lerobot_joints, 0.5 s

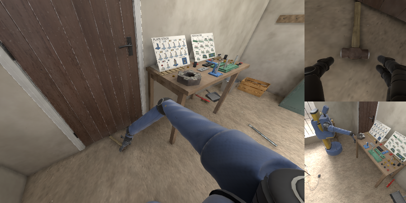R joints 71 2 -135 67 -21 -12 -154, 784 127 96, 27 26 -93, 69 -73 -1, 125, tips 0 -73 177, 15 74 178, -15 74 179. Torso joints 355. Base. Head -14 38. Camera 141 -24 1183, 76 -19 -62, -24 -97 0
{"j1.pos": 71.3, "j2.pos": 2.3, "j3.pos": -135.5, "j4.pos": 67.4, "j5.pos": -21.2, "j6.pos": -12.1, "j7.pos": -153.8, "grip.pos": 82, "thumb_x.pos": 0.0, "thumb_y.pos": -73.4, "thumb_z.pos": 177.5, "index_x.pos": 15.2, "index_y.pos": 73.6, "index_z.pos": 178.4, "middle_x.pos": -15.2, "middle_y.pos": 73.9, "middle_z.pos": 178.8, "t1.pos": 354.9, "forward.pos": 0.0, "left.pos": 0.0, "turn_left.pos": 0.0, "pan.pos": -13.9, "tilt.pos": 38.0}

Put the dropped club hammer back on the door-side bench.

{"j1.pos": 67.6, "j2.pos": -1.1, "j3.pos": -135.9, "j4.pos": 58.4, "j5.pos": -20.4, "j6.pos": -8.6, "j7.pos": -155.1, "grip.pos": 84, "thumb_x.pos": 0.0, "thumb_y.pos": -75.9, "thumb_z.pos": 176.6, "index_x.pos": 15.2, "index_y.pos": 74.6, "index_z.pos": 177.7, "middle_x.pos": -15.2, "middle_y.pos": 74.3, "middle_z.pos": 177.8, "t1.pos": 355.0, "forward.pos": 0.1, "left.pos": 0.0, "turn_left.pos": 0.0, "pan.pos": -13.9, "tilt.pos": 38.0}
